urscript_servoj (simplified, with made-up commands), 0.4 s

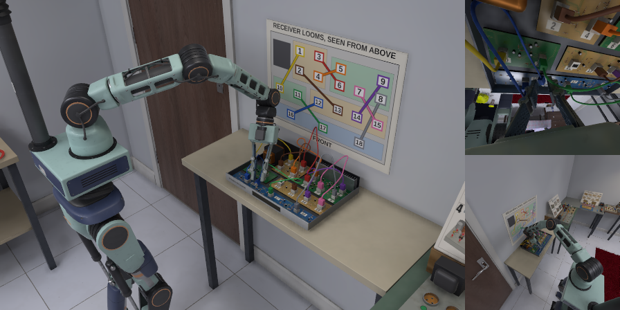R joints 33 72 27 66 132 -76 -22, 499 -260 50, -42 -23 -88, 48 -88 0, 23. Torso joints 444. Base. Camera -383 -1221 991, 52 65 -55, 75 -65 -6
servoj([0.5697, 1.2531, 0.4648, 1.1588, 2.3052, -1.3186, -0.3798])
rq_move(213)
set_torso([0.444])
set_base([0.000, 0.000, 0.0000])

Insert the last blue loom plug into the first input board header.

servoj([0.5586, 1.2777, 0.4577, 1.1378, 2.2988, -1.3203, -0.3758])
set_base([0.000, 0.000, -0.0001])
